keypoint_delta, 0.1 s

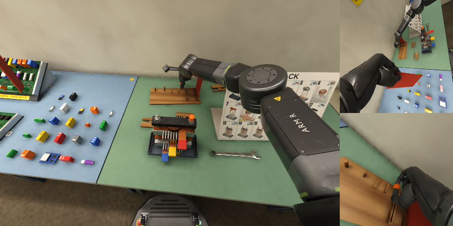R 69 515 609, 0 100 0, 0 0 100, 4, tips 18 33 106, 19 59 108, 6 45 63, -10 43 56, -22 42 51. L -403 107 302, 0 100 0, -87 0 -50, 0, tips 15 -39 124, 20 -52 126, 4 -51 124, -13 -47 122, -27 -49 109. Base. Head 0 48. Camera 563, 0 79 62, 100 0 0

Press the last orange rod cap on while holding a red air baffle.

R499479497500501505500501496t501508496i501491495m500500500r500500500l500500500 L500500500500500500500500500t499478490i500518492m500504498r501504498l500499500 B500500500 E501500
